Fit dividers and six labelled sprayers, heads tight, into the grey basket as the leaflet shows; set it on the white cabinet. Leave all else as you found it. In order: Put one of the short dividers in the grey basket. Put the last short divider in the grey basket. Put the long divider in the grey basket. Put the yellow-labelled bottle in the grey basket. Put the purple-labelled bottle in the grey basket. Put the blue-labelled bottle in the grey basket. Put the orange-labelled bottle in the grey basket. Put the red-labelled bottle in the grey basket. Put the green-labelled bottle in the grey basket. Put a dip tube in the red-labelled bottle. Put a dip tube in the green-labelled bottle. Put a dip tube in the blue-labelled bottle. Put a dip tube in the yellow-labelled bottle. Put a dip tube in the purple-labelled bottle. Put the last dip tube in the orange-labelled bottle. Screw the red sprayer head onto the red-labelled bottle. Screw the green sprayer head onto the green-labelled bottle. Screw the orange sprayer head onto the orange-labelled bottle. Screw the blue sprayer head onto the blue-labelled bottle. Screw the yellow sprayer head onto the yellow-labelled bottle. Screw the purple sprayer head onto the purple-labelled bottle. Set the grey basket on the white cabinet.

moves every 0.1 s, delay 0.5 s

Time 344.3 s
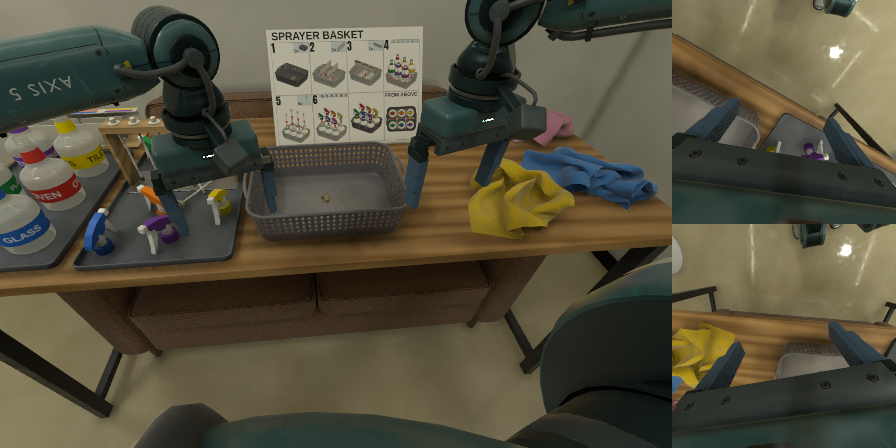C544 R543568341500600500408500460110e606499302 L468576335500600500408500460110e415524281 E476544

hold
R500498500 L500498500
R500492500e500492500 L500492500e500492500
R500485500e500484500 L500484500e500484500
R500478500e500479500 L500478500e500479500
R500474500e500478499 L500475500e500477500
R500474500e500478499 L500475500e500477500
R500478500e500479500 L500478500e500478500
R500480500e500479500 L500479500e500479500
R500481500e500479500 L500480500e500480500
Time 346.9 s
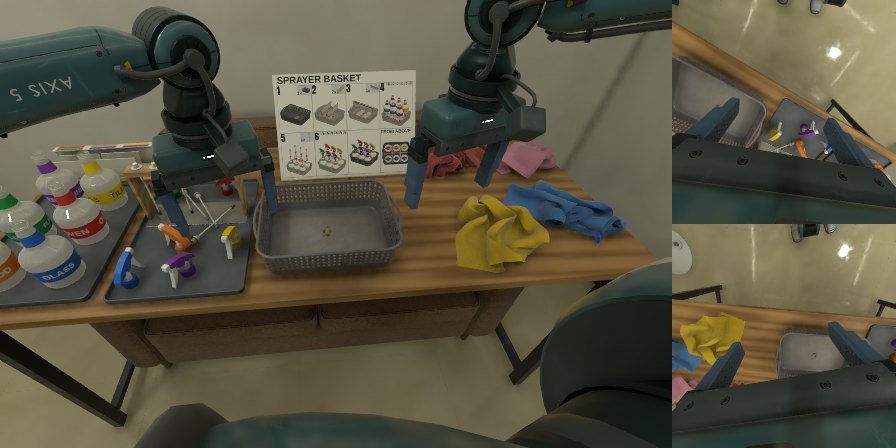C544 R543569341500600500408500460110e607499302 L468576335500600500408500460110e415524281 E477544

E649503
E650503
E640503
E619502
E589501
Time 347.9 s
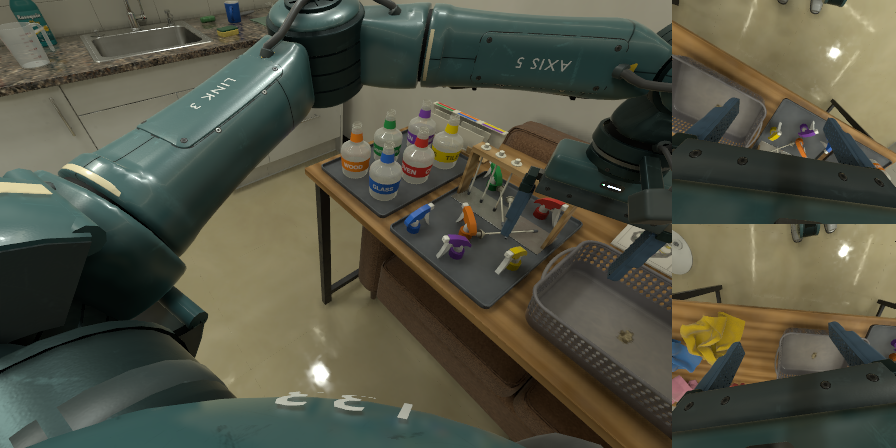C545 R620568242500600500426500567110e611498169 L583576308500600500426500567110e513524335 E542545

hold
hold
hold
B500501498
B500503494
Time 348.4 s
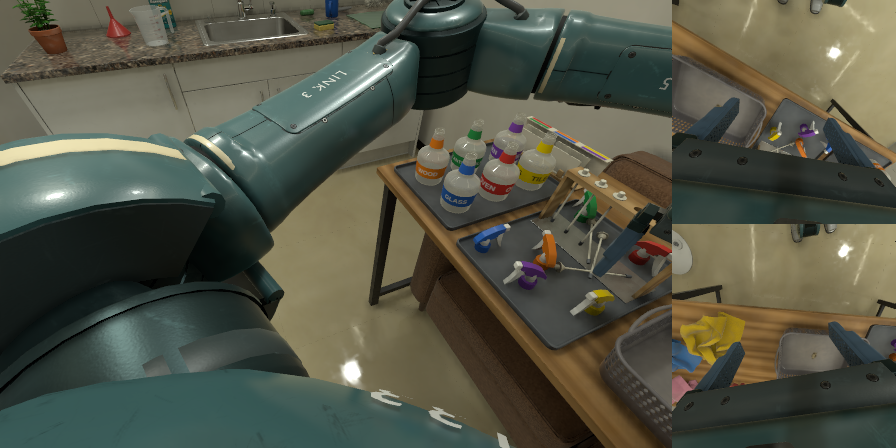C545 R620568227500600500436500577110e601498156 L593576297500600500436500577110e526524333 E550545

B500506489
B500509484
B501512480
B501515475
B501517470
B501519466
B501521463
B501523459
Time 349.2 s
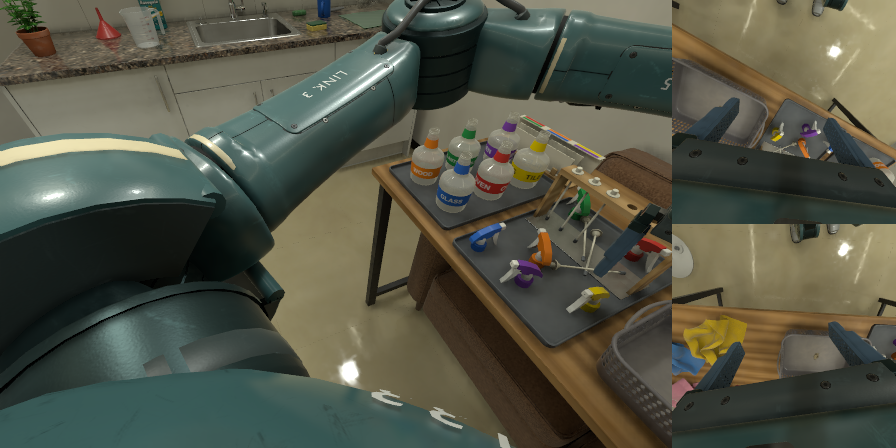C545 R620568227500600500436500577110e600498155 L593576297500600500436500577110e527524334 E550545

B501525455
B501528450
B502530447
B502531445
B503533442
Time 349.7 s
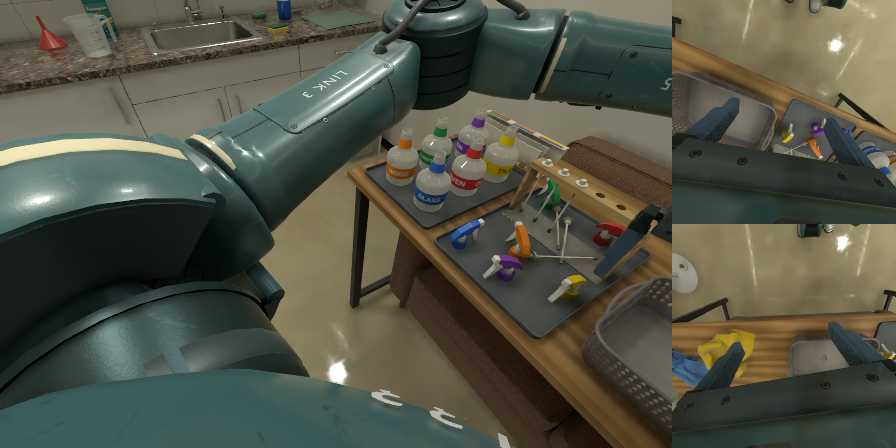C545 R620568227500600500436500577110e601498156 L593576297500600500436500577110e526524333 E550545

B503535439
B503535437
B502536435
B503538433
B503539431
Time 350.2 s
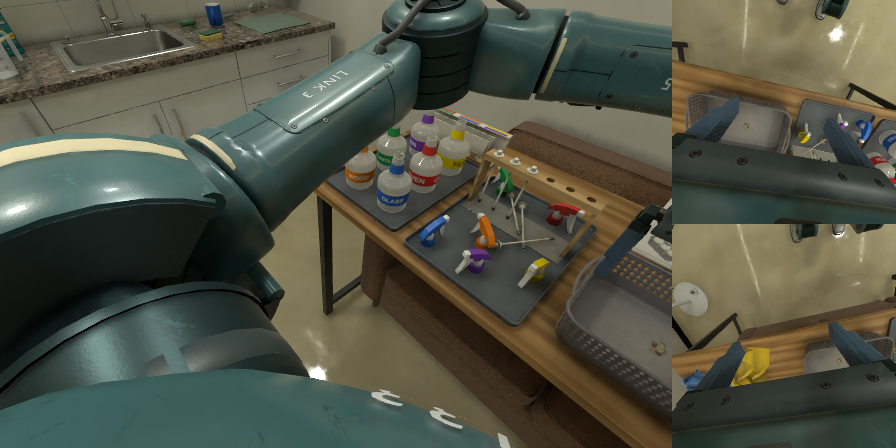C545 R620568227500600500436500577110e598498155 L593576297500600500436500577110e528524334 E550545

B503539430
B503539430
B503540429
B503540429
B503540429
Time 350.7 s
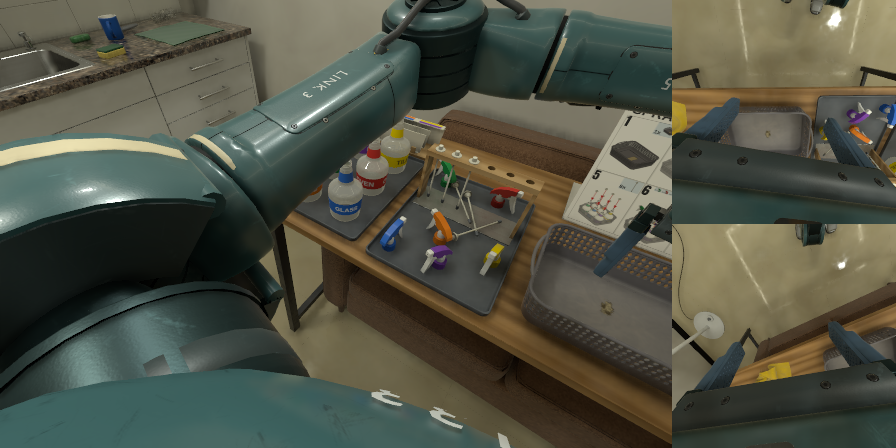C545 R620568227500600501436499577110e601498156 L593576297500600500436500577110e526524334 E550545

B504539430
B504539431
B503539432
B502538434
B503536435
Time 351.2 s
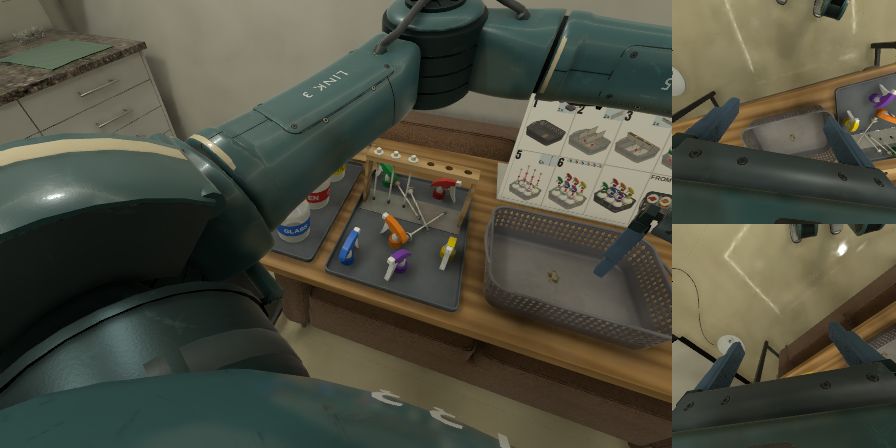C545 R620568227500600501436500577110e598498154 L593576297500600500436500577110e528524334 E550545

B503535438
B502534440
B502532442
B502530445
B502529449
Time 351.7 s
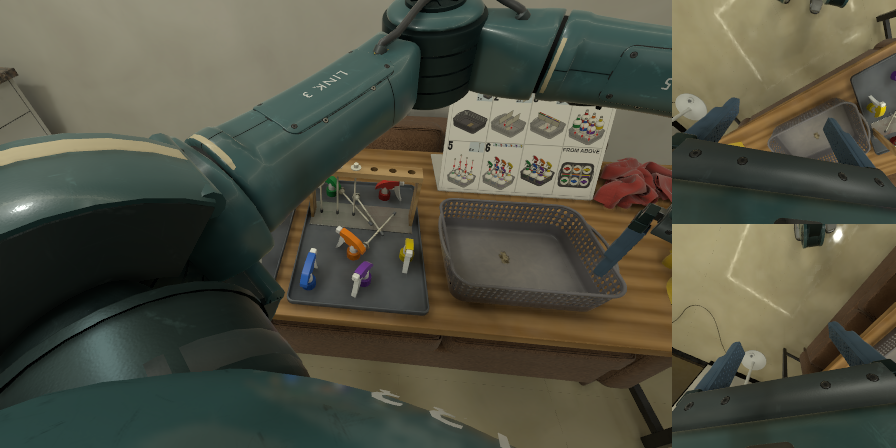C545 R620568227500600501436500577110e598498155 L593576297500600500436500577110e528524334 E550545

B502528452
B502525455
B501523459
B501520464
B501518468
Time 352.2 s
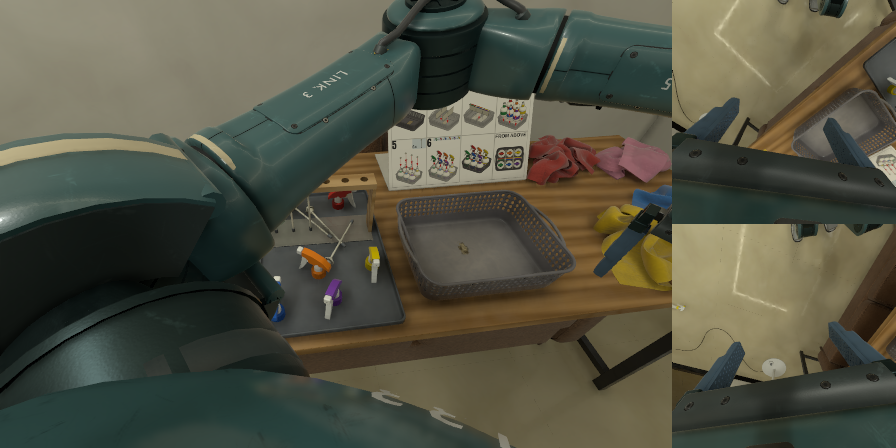C545 R620568227500600501436500577110e599498155 L593576297500600500436500577110e527524334 E550545

B500516472
B500514476
B500511481
B501508486
B500505490
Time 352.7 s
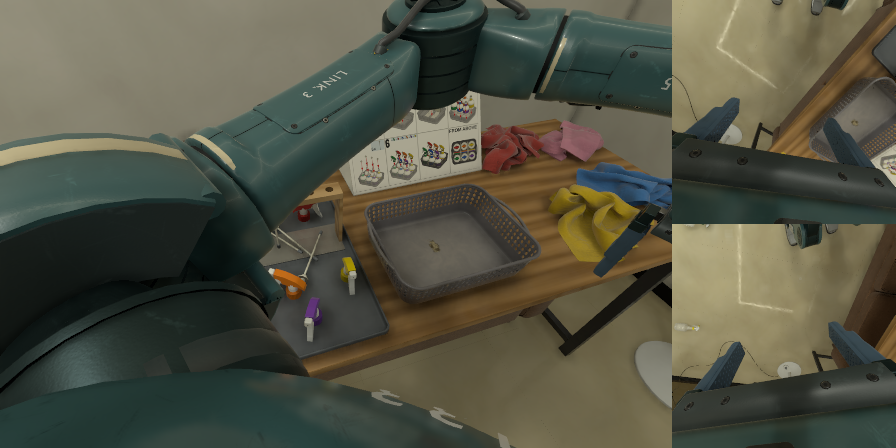C545 R620568227500600500436500577110e601498156 L593576297500600500436500577110e526524333 E550545

hold
B500503499
B501510500
B501519500
B500524500
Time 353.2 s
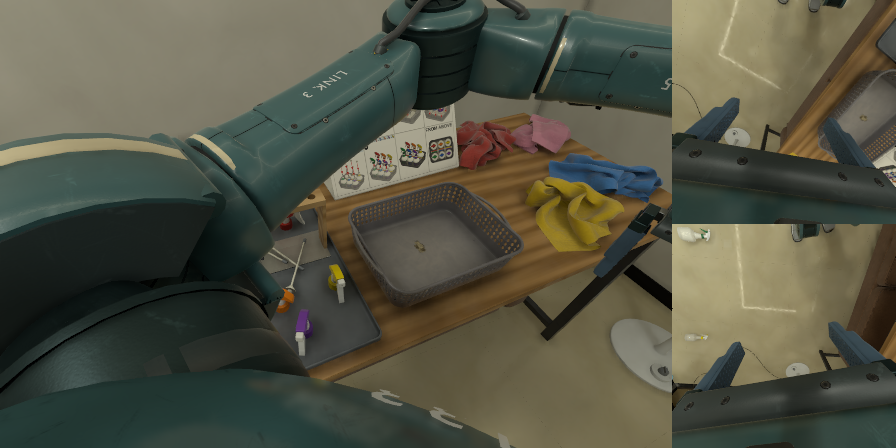C545 R620568227500600500436500577110e601498155 L593576297500600500436500577110e526524333 E550545

B500523500
B500518500
B501509500
hold
hold
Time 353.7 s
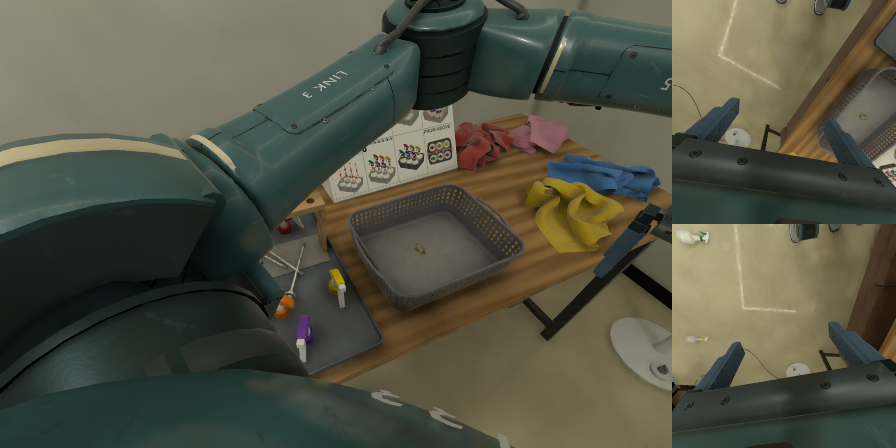C545 R620568227500600501436499577110e601498156 L593576297500600500436500577110e526524334 E550545

hold
hold
hold
hold
hold
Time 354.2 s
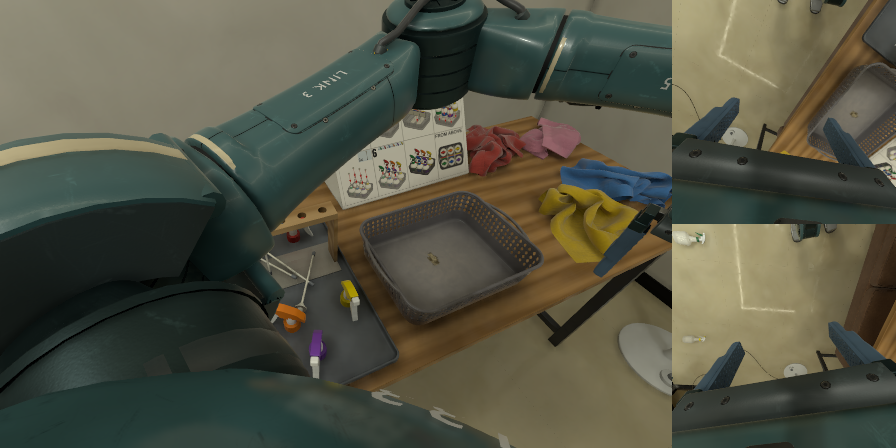C545 R620568227500600500436500577110e601498155 L593576297500600500436500577110e526524333 E550545

L490500506500500500460
L478501513500498500460
L464503521500494500460
L453505526500490500460
L446507529500484500460
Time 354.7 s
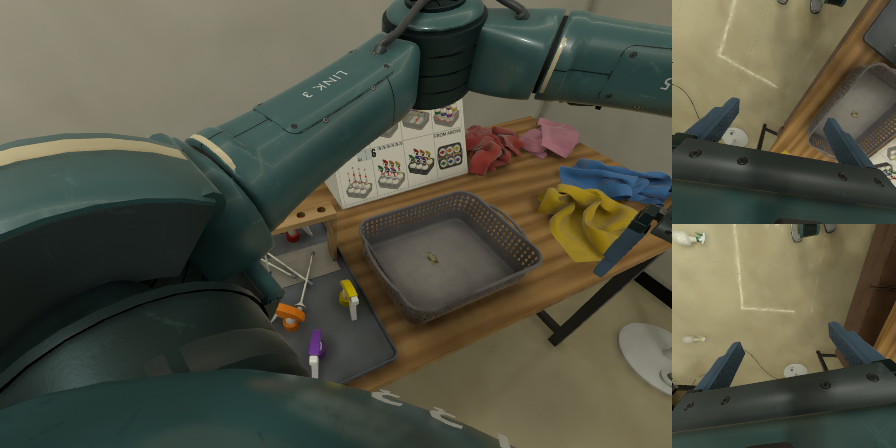C545 R620568227500600500436500577110e601498156 L593576297500600500436500577110e526524333 E550545

L444508530500479501460
L444508529500475501460
L444507528500472501460e439502519
L443507528500471501463e435503514
L442507527500470501500e434506508
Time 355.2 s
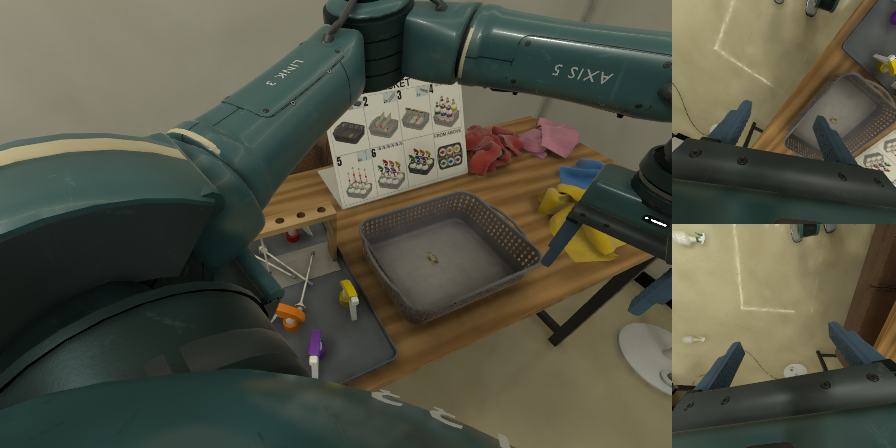C545 R620568227500600500436500577110e601498155 L573578309501600500425501566072e507525348 E550545

L442508526500470501500e433509502
L443508526500471500500
L442508525500471500500
L441508524500471501500
L442507523500471501500
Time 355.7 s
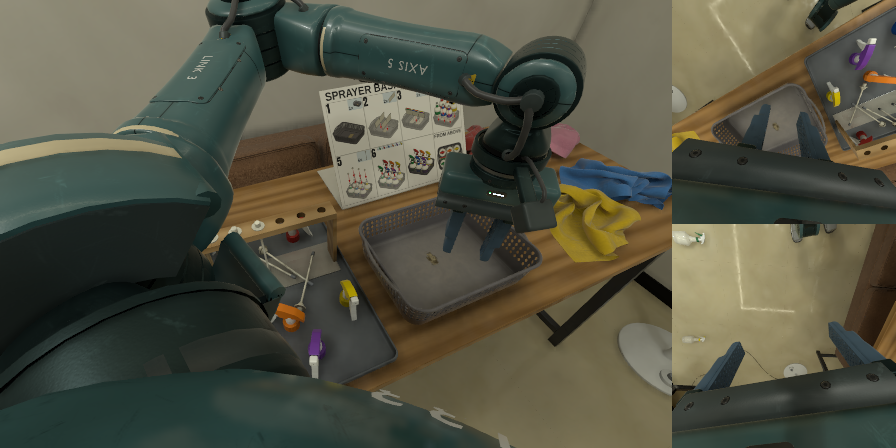C545 R620568227500600500436499577110e601498155 L545582323501600500404501527031e481526356 E550545

L442507522500472501500
L441507521500472501500
L441508521500471501500
L441508520500471501500e453518451
L440507520500471501500e461518450
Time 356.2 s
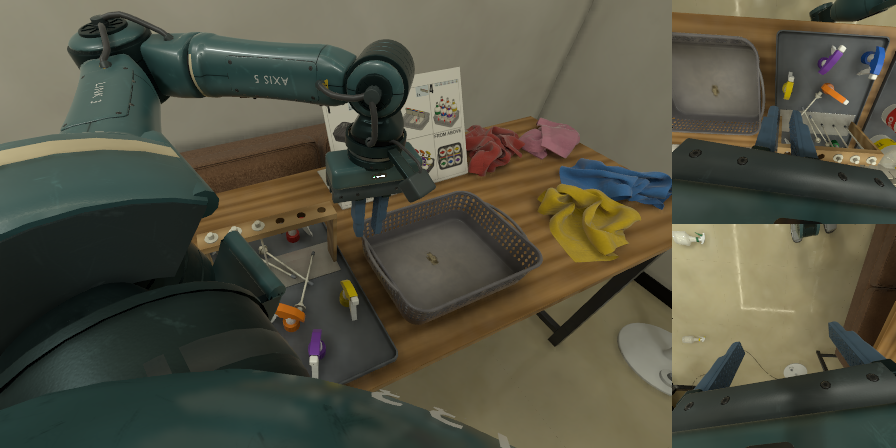C545 R620568227500600500436500577110e601498155 L511586337501600500406501467017e435536348 E550545

L440508519500471500500e468517449
L439508518500471501500e475513452
L440508517500472501500e481508457
L440507517500472501500e486506462
L439507516500471501500e489501466
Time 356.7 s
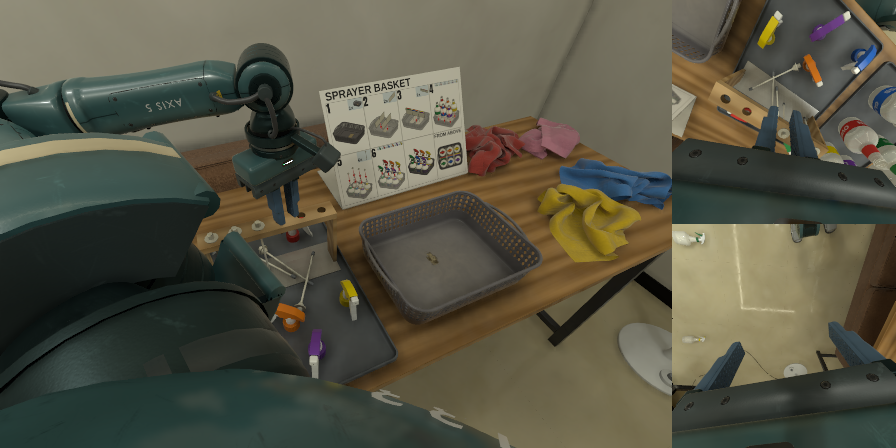C545 R620568227500600500436500577110e601498155 L479590349501600500436500423017e408545323 E550545

L439508515501471501500e491490471
L439508514501472501500e493492475
L439507514501472501500e496499481
L439507513500475500500e498501488
L438508512500479500500e499501493
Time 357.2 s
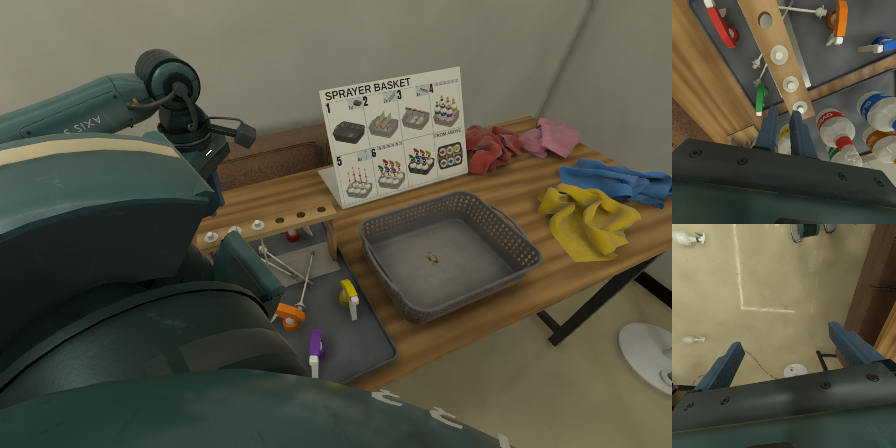C545 R620568227500600500436500577110e601498155 L449594357500600499480500402017e399550303 E550545

L438507511500485501500e500502498
L439507510500491501500
L440509509
L443511509
L455513507
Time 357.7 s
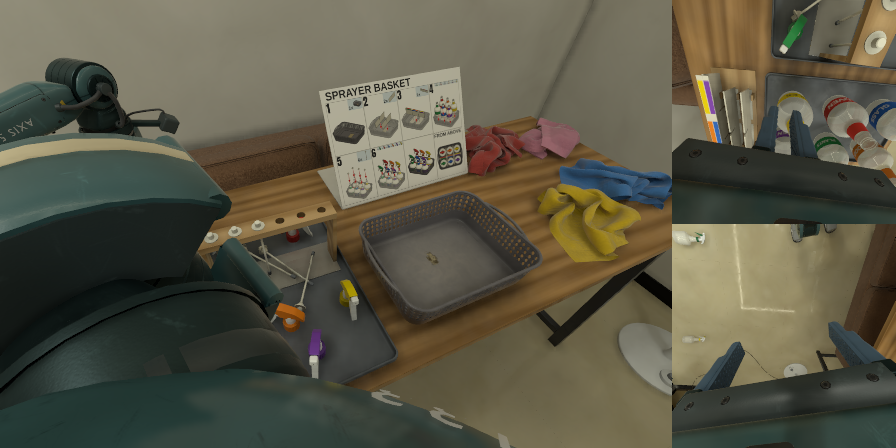C545 R620568227500600500436500577110e601498155 L412599365501600500534499406017e396548291 E550545

L470515505e503506510
L486510503501501501500
hold
hold
hold
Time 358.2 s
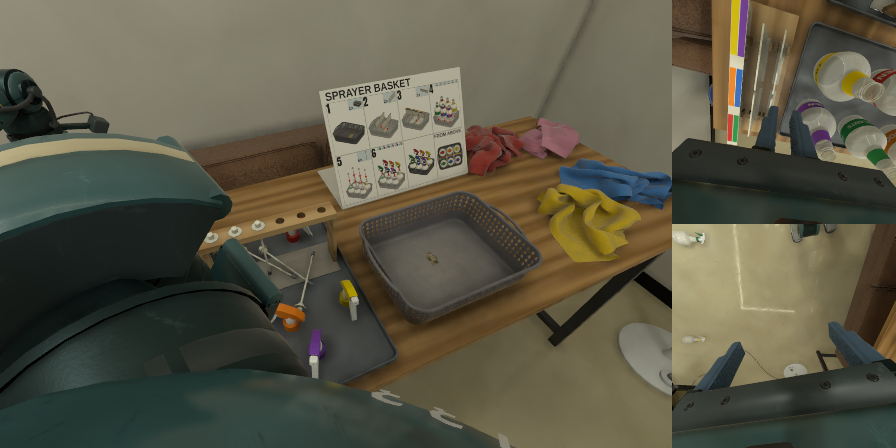C545 R620568227500600500436500577110e601498156 L383604368501600499542499409017e396547294 E550545

L500500501
hold
L501507501
L503518502
L505529504
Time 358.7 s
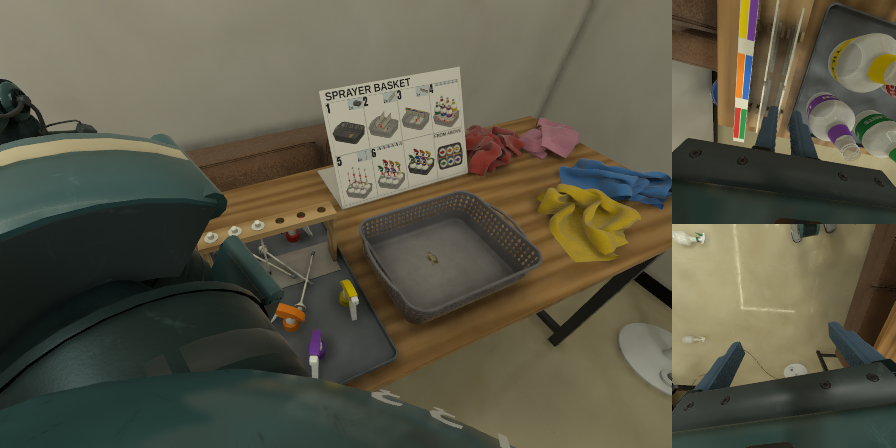C545 R620568227500600500436500577110e601498156 L377607369500600500541500409017e397549296 E550545

L507536505
L506537504e505517506
L504534502
L502529501
L501523500
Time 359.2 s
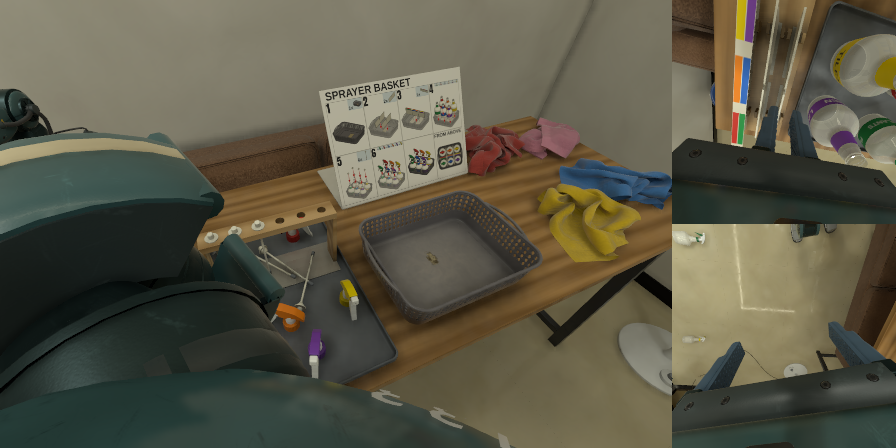C545 R620568227500600500436500577110e601498156 L378614370500600500541500409017e397551297 E550545

L501515500500501500483
L500506500
hold
hold
L500493500
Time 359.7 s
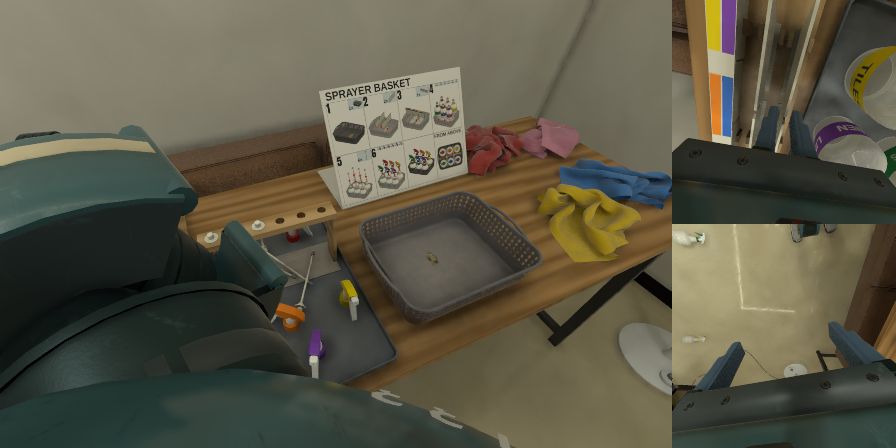C545 R620568227500600500436500577110e601498156 L380630372500600500541500409017e399557300 E550545

L500480500
L502465500e495488494
L505452500e495486491
L515447500
L530449500
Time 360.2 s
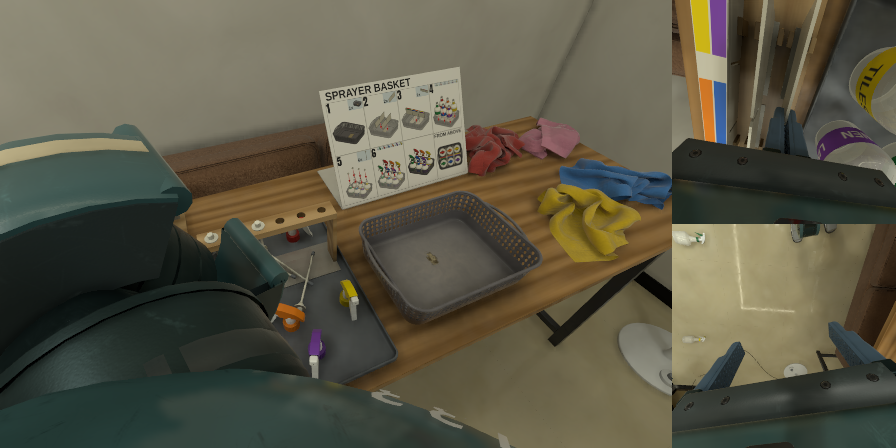C545 R620568227500600500436500577110e601498155 L380632372500600500541500409003e400558301 E550545

L544457500
L553466500e499495500
L559475500500501499500
L562481501500504499500
L564485500499510499500e504497517
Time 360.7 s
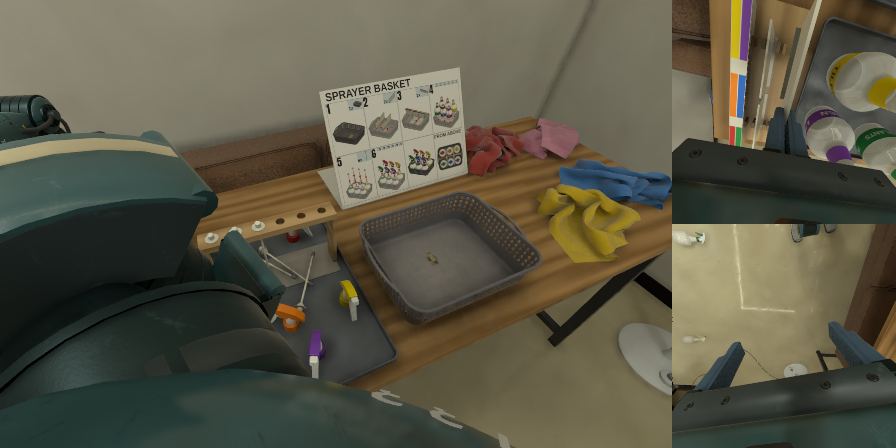C545 R620568227500600500436500577110e601498156 L385610371500600500541501409002e398552297 E550545

L565488500499516499500e505500519
L564491500500520499500e507499523
L564493500500523500500e510497529
L564494500500524500500e513496533
L565496500500524499500e517494537
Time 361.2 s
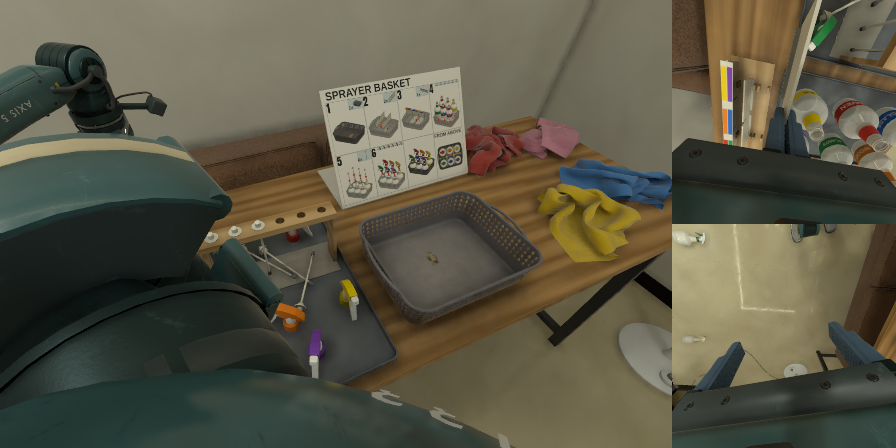C545 R620568227500600500436500577110e601498156 L419594371499600500534500406002e397546299 E550545

L565497500499524499500e521492540
L564498500499524499500e525492541
L564499500500523499500e530491541
L565500500500523500500e535492541
L565500500500524500500
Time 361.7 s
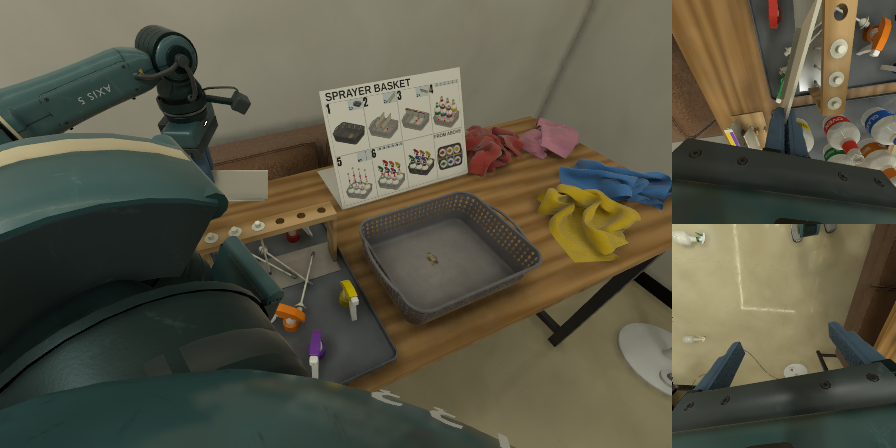C545 R620568227500600500436500577110e601498156 L454590371499600500492500400002e403544316 E550545

L565501500500524499500
L563502500500523499500
L563503500500523499500
L565504500500524499500
L564505501501523500500e558492521
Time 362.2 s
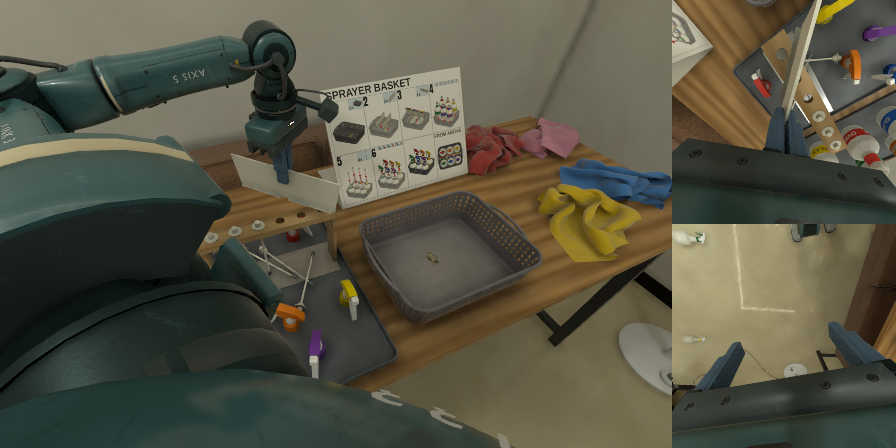C545 R620568227500600500436500577110e601498156 L486589371499600500454499411002e417541334 E550545

L564506500501520500500
L564507500500516499500
L563510501500511499500
L562513501
L561519501501501499500
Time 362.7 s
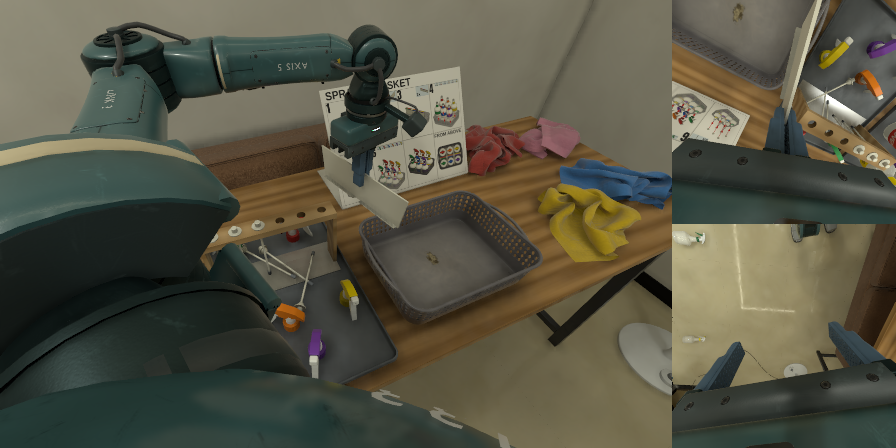C545 R620568227500600500436500577110e601498155 L524591371499600500417499444002e451536354 E550545

L557526501
L545530501
L527530501501500500500
L512523502
L503511502
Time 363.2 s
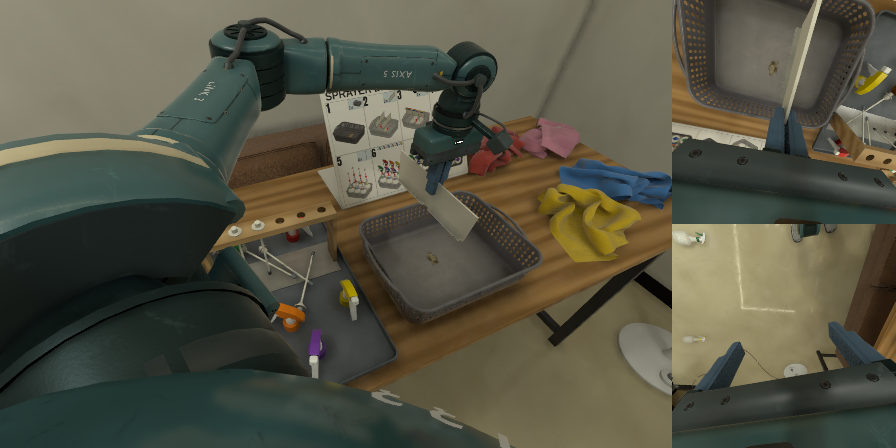C545 R620568227500600500436500577110e601498156 L558598371500600499409499459002e484538356 E550545

hold
hold
L499500501
hold
hold
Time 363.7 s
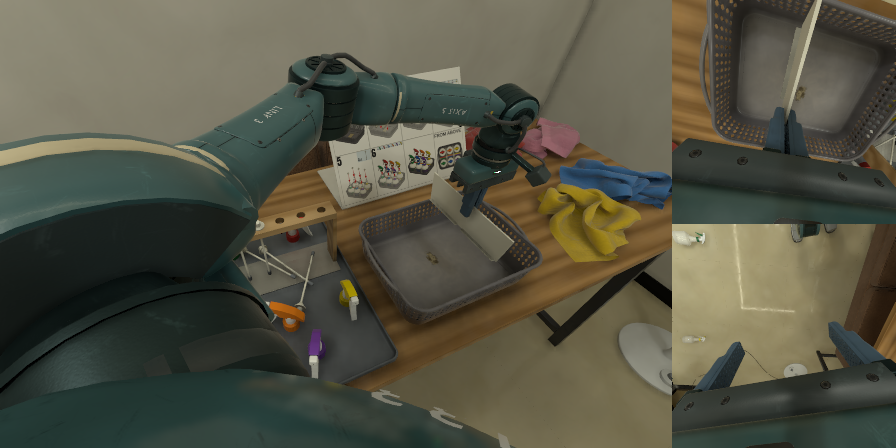C545 R620568227500600500436500577110e601498155 L572611370500600500409500459002e500544352 E550545

L499500501
hold
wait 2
L504513497
L508527494500501500500
L508535494
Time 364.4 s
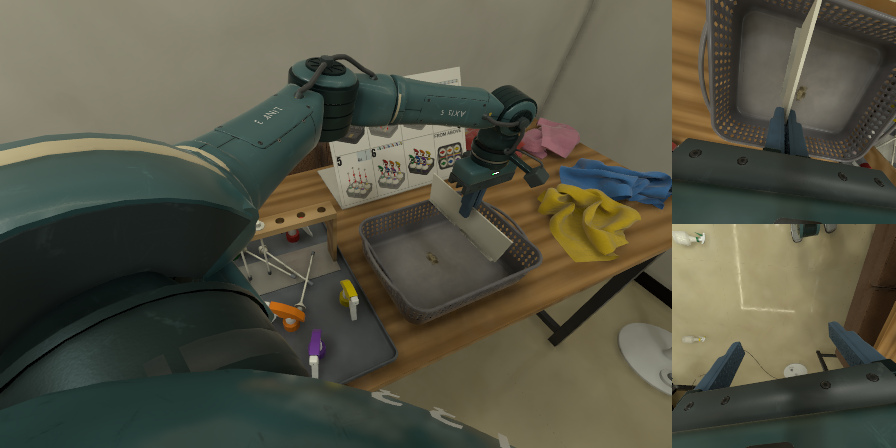C545 R620568227500600500436500577110e601498155 L572611371500600500409500459002e500544352 E550545

L505536496
L502533498
L501528499
L500519500
L500512500
hold
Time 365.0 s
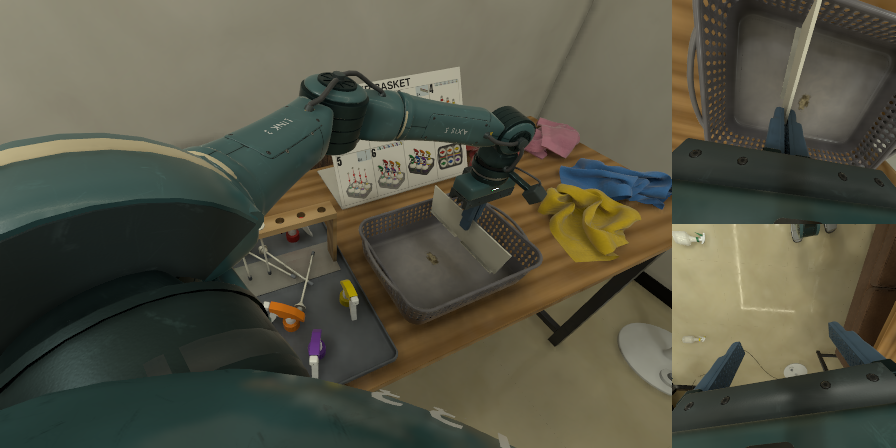C545 R620568227500600500436500577110e601498155 L574620369500600500408499460002e503549350 E550545

L500501500
hold
hold
L500501500500500500518
hold
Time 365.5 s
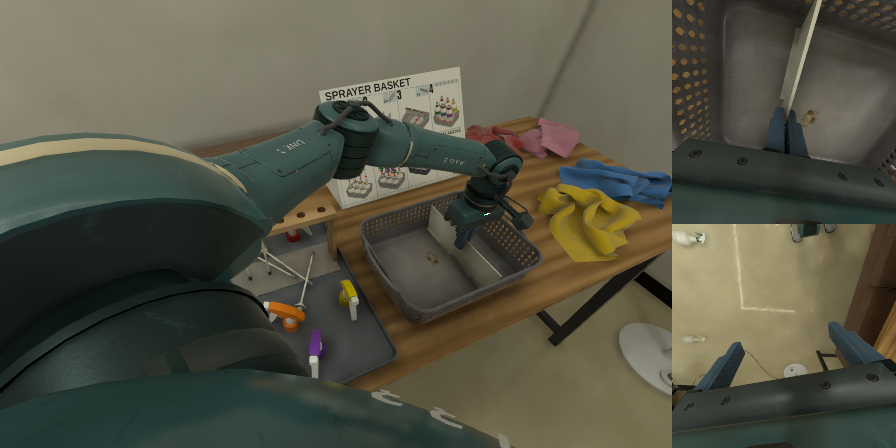C545 R620568227500600500436500577110e601498156 L575634369500600500408500460003e506556347 E550545

hold
hold
hold
hold
L500493500
L500481500
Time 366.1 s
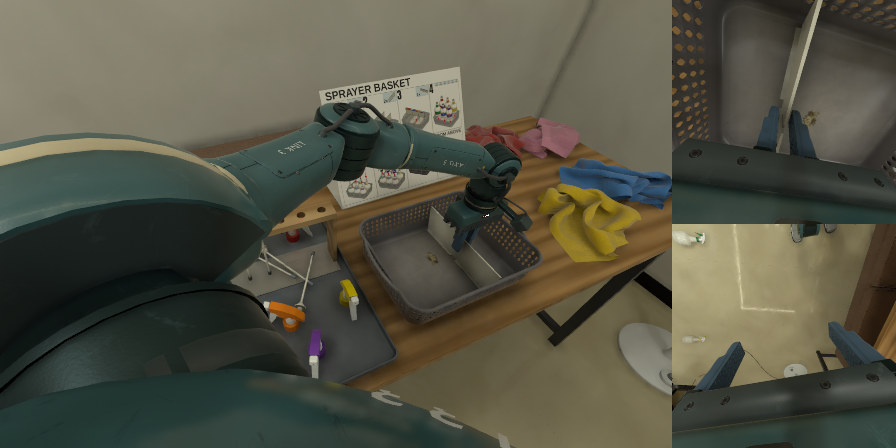C545 R620568227500600500436500577110e601498155 L575634369500600500408500460019e506556347 E550545

L500466501500500500497
L499454500500499500500
L491450500500494500500e481471511
L476453501500486500500e468471514
Re500500500 L461462502499479500500
L449473503499473500500e445485514
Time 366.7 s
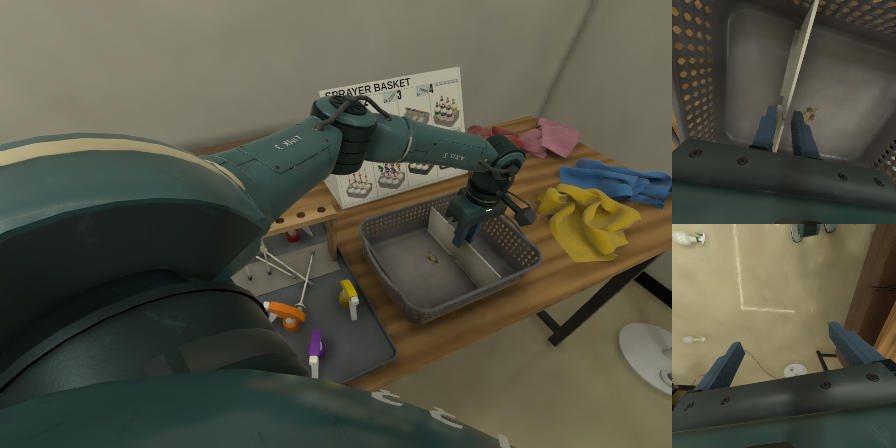C545 R620568227500600500436500577110e601498155 L575629369500600500408500460020e505554348 E550545

Re499501500 L441485503499470500500e440490510
L439491503500470500500e439493504
L437498503499469501500e439497499
L438499504499469501500
L438500504500469500500
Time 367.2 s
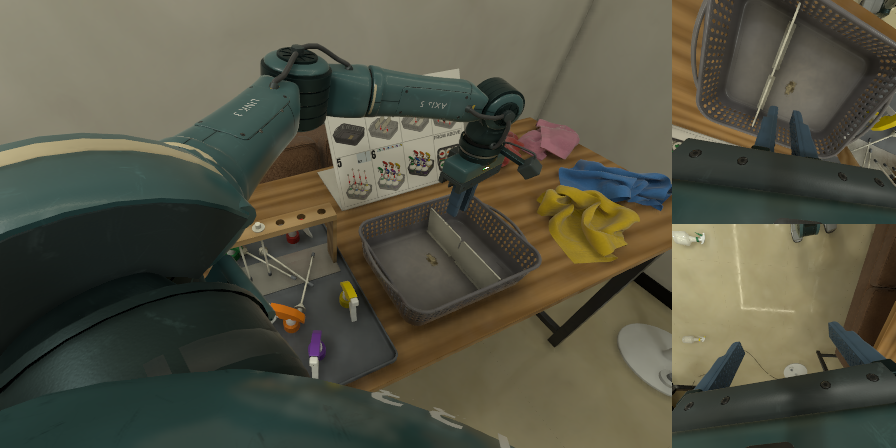C545 R620569227500600500436500577110e601498156 L559604369500600500424500435018e485540356 E550545

L438501503500470500500
L437501503499470501500
L438501503499470501500
L439501503500470500500
L439500503500471500500
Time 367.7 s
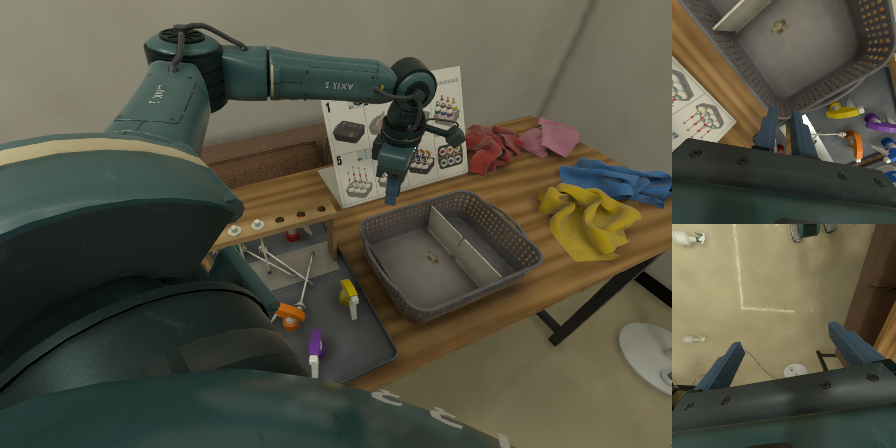C545 R620568227500600500436500577110e601498155 L526601372501600501472501404018e452538355 E550545

L438500503500477501500
L438500504500486501500
L438500504500493500500
L438501504
L438501503e476503465
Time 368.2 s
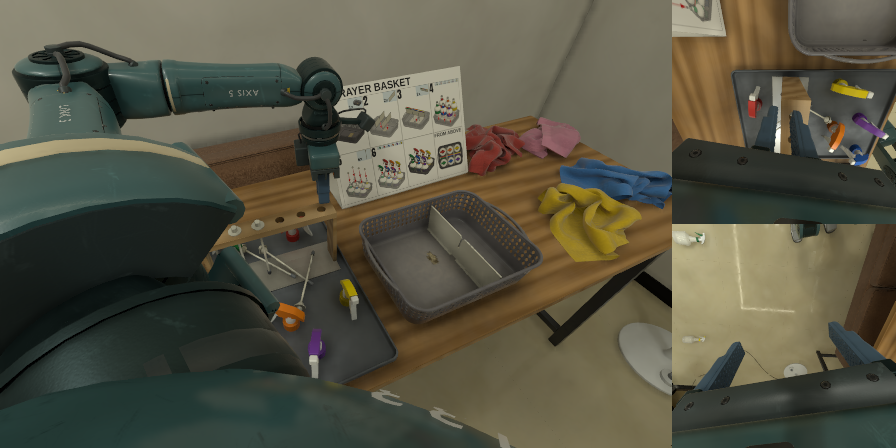C545 R620568227500600500436500577110e601498156 L496601373501600500522500403018e429539344 E550545

L438501504e481505468
L439502504e484504470
L439503503500500501500e487501473
L439503503e490501477
L438503504e492500480
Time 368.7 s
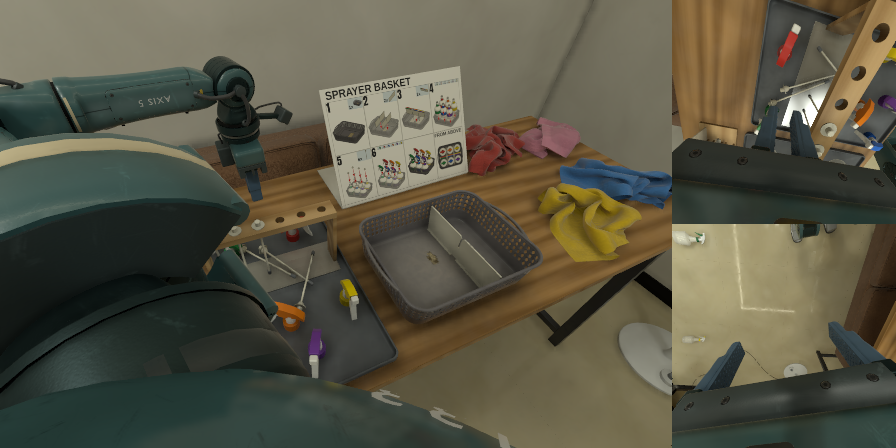C545 R620568227500600500436500577110e601498156 L462601375501600501541500409018e409540324 E550545

L438505504e495502486
L439506503
L439508503
L438509503
L440512504e502507505
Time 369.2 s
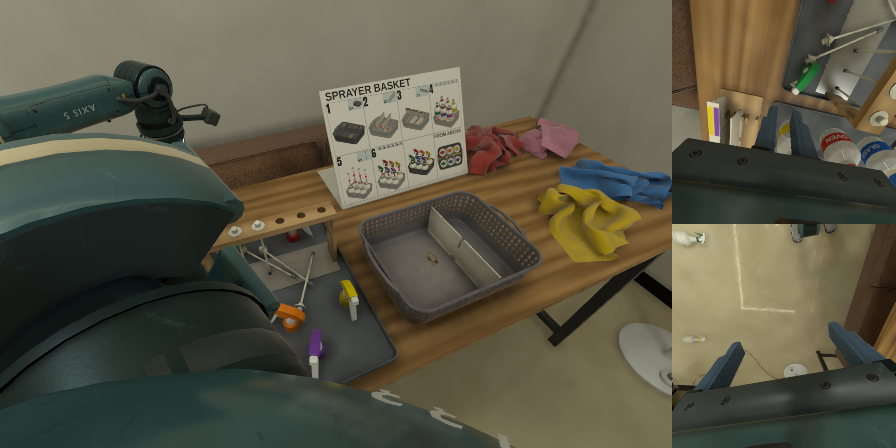C545 R620568227500600500436500577110e601498156 L428603377501600500541500409018e400542308 E550545

L443518504
L453522503
L470523503
L485518502
L495509501
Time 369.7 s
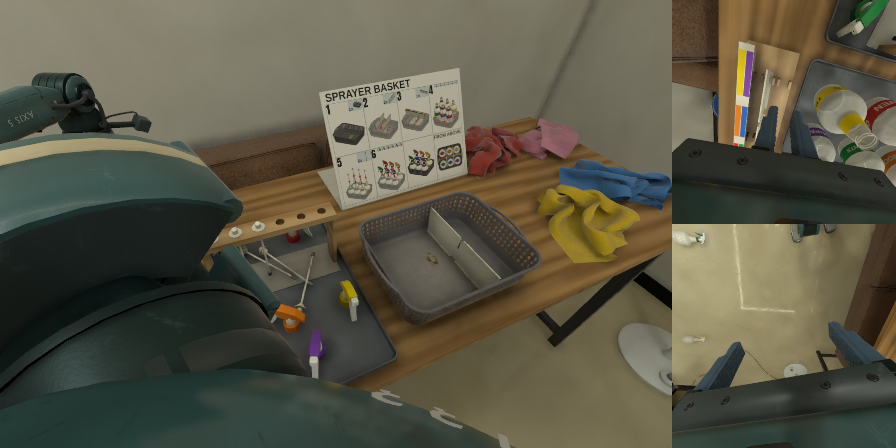C545 R620569227500600500436500577110e601498156 L395608379501600500541500409018e398543303 E550545

hold
hold
hold
hold
L500500500499500500500
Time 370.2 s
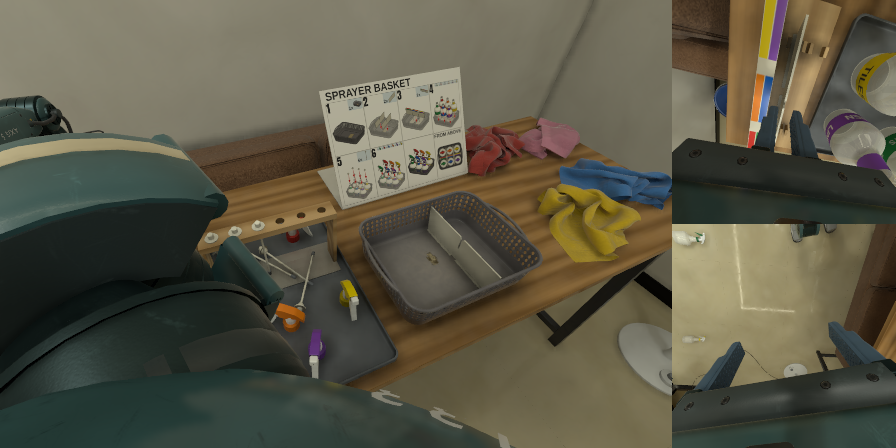C545 R620568227500600500436500577110e601498156 L376618380501600501541500409018e401548310 E550545

L501500500
hold
hold
hold
L500516500
L501531499
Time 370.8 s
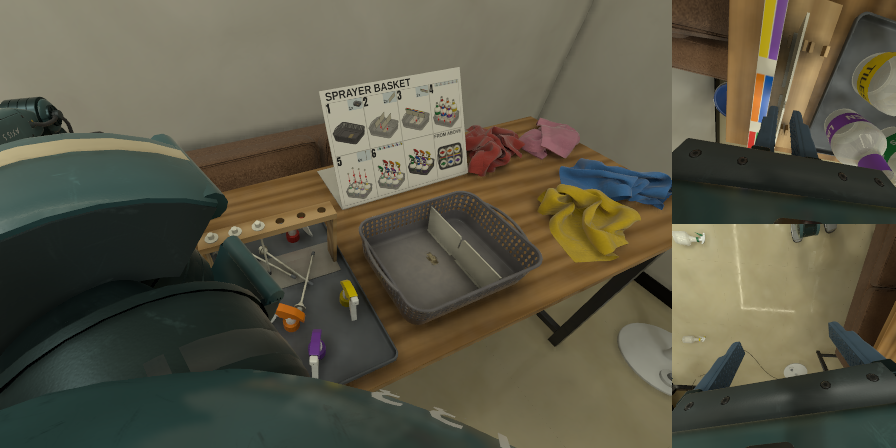C545 R620568227500600500436500577110e601498156 L377618380500600500541500409018e401547310 E550545

L501533500
L500526500501500500483e504515503
L500515500
hold
hold
L500498500
